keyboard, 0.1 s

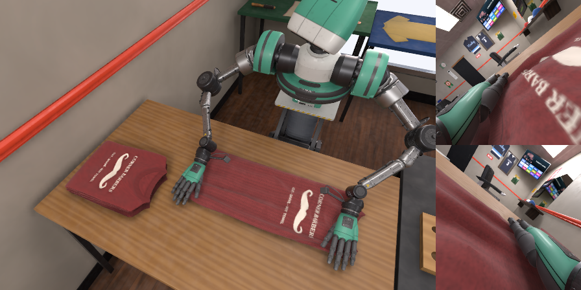R -131 982 612, -20 90 -39, -40 -44 -81, 29, tips 55 104 75, 27 143 97, 4 153 102, -18 145 98, -40 123 86. L 380 981 379, -19 90 -39, 39 43 81, 30, tips 55 -104 75, 27 -144 97, 4 -154 102, -18 -145 98, -40 -123 85. Base. Camera 1746, -2 74 67, 100 3 0

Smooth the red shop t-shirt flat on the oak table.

R> f2 L> f2
